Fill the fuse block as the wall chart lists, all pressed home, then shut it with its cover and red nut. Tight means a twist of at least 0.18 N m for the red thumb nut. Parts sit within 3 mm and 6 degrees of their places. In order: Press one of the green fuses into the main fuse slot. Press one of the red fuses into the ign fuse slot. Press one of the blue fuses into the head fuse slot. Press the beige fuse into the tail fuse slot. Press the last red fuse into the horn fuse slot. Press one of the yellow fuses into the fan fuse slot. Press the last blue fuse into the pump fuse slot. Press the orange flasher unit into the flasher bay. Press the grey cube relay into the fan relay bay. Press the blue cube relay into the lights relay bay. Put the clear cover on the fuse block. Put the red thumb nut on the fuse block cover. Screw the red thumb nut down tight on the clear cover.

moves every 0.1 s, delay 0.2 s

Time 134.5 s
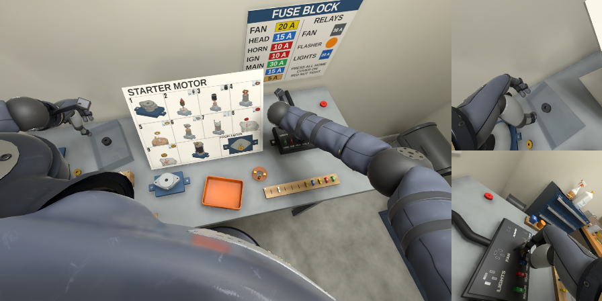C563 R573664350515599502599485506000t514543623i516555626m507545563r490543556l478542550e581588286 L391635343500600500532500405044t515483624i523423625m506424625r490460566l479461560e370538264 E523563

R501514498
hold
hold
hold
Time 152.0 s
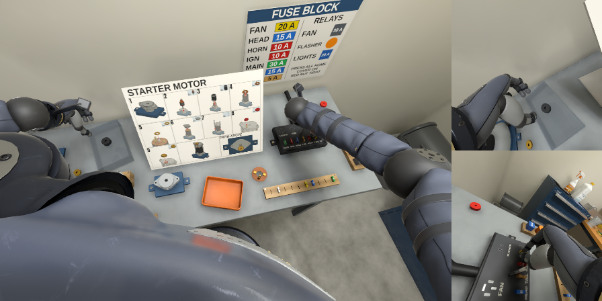C563 R585662352513599506599487497000t517540623i516554626m507545563r490543556l478542551e587586284 L391636343500600500532500405044t515483624i523423625m506424625r490460566l479461560e370538263 E523563

R501499500t504519493i504480491
R501498500t503519492
R501497500t504519493i504481492
hold
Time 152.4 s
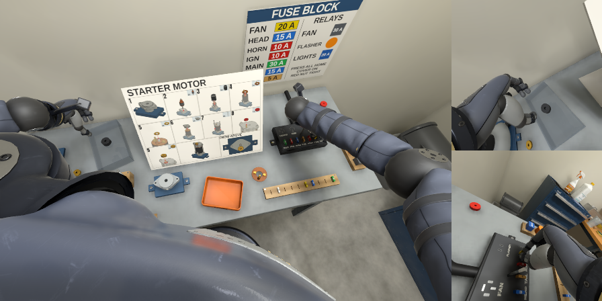C563 R585662352513599506599487497000t517539624i516554625m507545563r490543556l478542551e587586284 L391635343500600500532500405044t515483624i523423625m506424625r490460566l479461560e369538263 E523563

Rt503518493i503482492
R500499500
Ri501481491
Ri495480490
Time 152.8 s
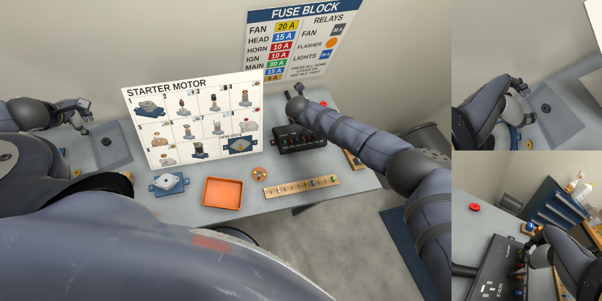C563 R585661352513599506599487497000t517540624i523553626m507545563r490543556l478542551e588585284 L391635343500600500532500405044t515483624i523423625m506424625r490460566l479461560e369538263 E523563

Rt507515493i495480490
Rt511516493i499481491
Rt512517493i501484493
Rt511516494i501486494
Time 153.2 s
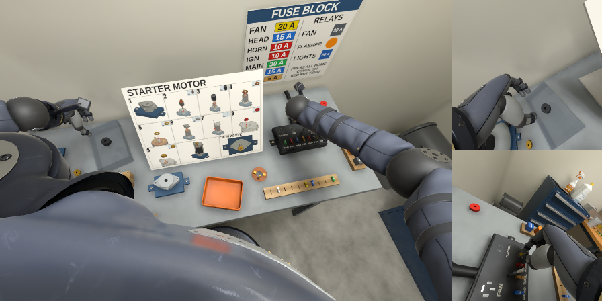C563 R585661352513599506599487497000t512540623i518552625m507545563r490543556l478542551e588585284 L391635343500600500532500405044t515483624i523423625m506424625r490460566l479461560e369538263 E523563

Rt509515495i502488496
Rt507514495
Rt504513495i502488495
Rt500511496i502487495
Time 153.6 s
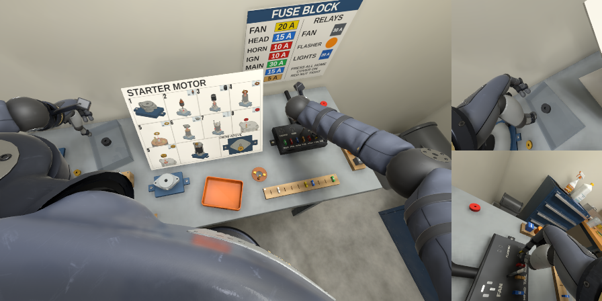C563 R585661352513599506599487497000t519540624i516554626m507545563r490543556l478542551e588585284 L391635343500600500532500405044t515483624i523423625m506424625r490460566l479461560e369538263 E523563

Rt499510496
Rt499510497
Rt499510497
hold
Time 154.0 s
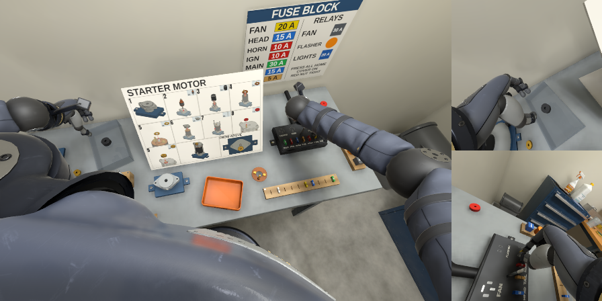C563 R585661352513599506599487497000t520540624i516554626m507545563r490543556l478542551e588585284 L391635343500600500532500405044t515483624i523423625m506424625r490460566l479461560e369538263 E523563

Rt499511496
hold
hold
hold
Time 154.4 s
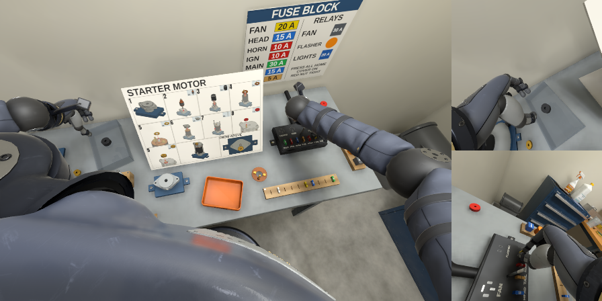C563 R585661352513599506599487497000t519539624i516554626m507545563r490543556l478542551e588585284 L391635343500600500532500405044t515483624i523423625m506424625r490460566l479461560e369538263 E523563

hold
Rt498510496
hold
hold
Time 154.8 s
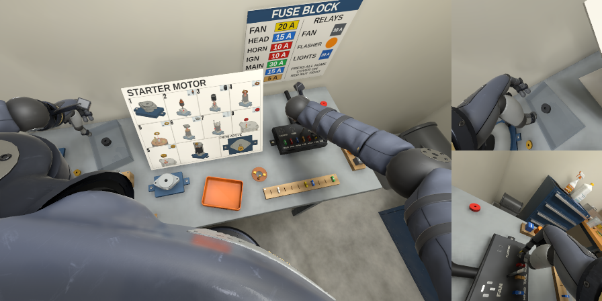C563 R585661352513599506599487497000t519539624i516554626m507545563r490543556l478542551e588585284 L391635343500600500532500405044t515483624i523423625m506424625r490460566l479461560e369538263 E523563

hold
hold
hold
hold
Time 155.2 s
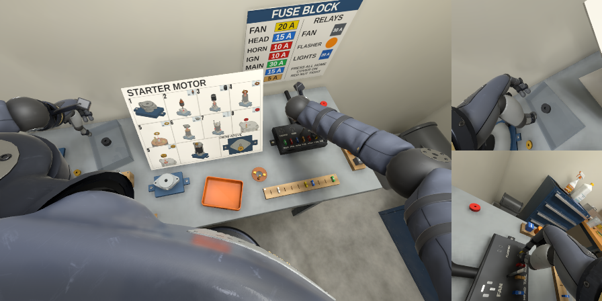C563 R585661352513599506599487497000t517539624i516554626m507545563r490543556l478542551e588585284 L391635343500600500532500405044t515483624i523423625m506424625r490460566l479461560e369538263 E523563

R499501500
hold
R499501500
hold
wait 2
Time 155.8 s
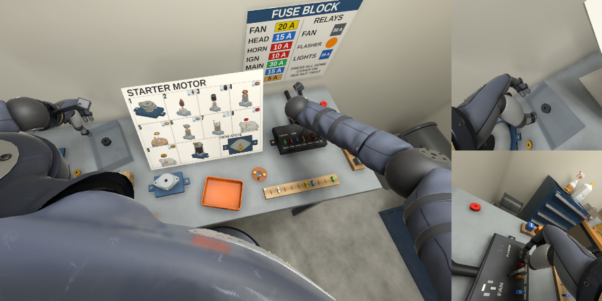C563 R585661352513599506599487497000t517539624i516554626m507545563r490543556l478542551e587586284 L391635343500600500532500405044t515483624i523423625m506424625r490460566l479461560e369538263 E523563

Rt498510497
hold
hold
R501500500498494500500t500514495i503484494e505495501
R501500501497489500500t501515494i503484493
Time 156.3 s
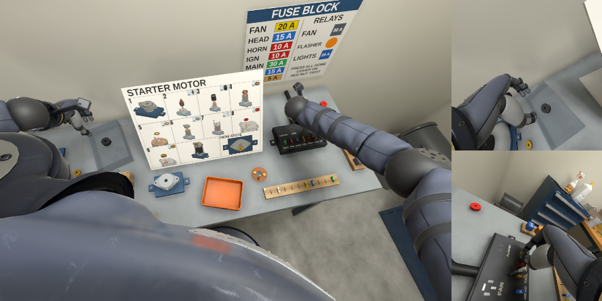C563 R585662352513599506599487497000t515539624i516554626m507545563r490543556l478542551e587586284 L391635343500600500532500405044t515483624i523423625m506424625r490460566l479461560e369538263 E523563

R501500501496488501500i503484493
R500500500496488501500
R501500500498491500500
R501500500499495500500
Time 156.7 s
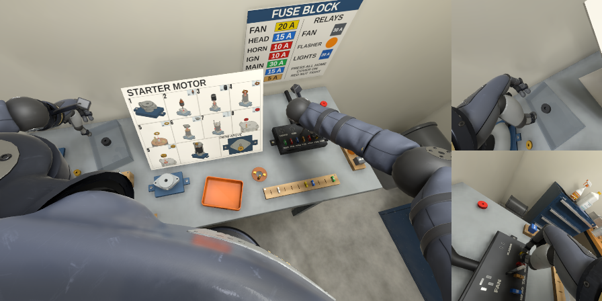C563 R585662352512599503599487510000t515539624i517553626m507545563r490543556l478542551e590584283 L391635343500600500532500405044t515483624i523423625m506424625r490460566l479461560e369538263 E523563

R500500500
hold
hold
R500494499
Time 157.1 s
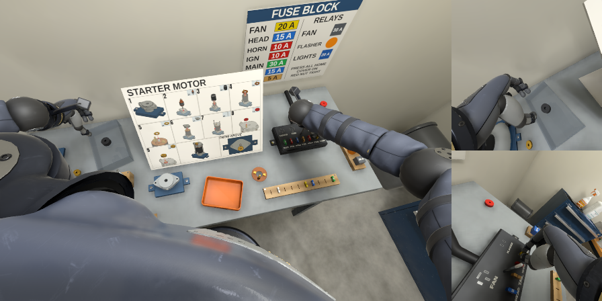C563 R585662352512599502597488520000t515539624i517553626m507545563r490543556l478542551e592583282 L391635343500600500532500405044t515483624i523423625m506424625r490460566l479461560e369538263 E523563

R500489497
R500489485500503501500
R498492472500505501500
R498497463500506501500e521500485
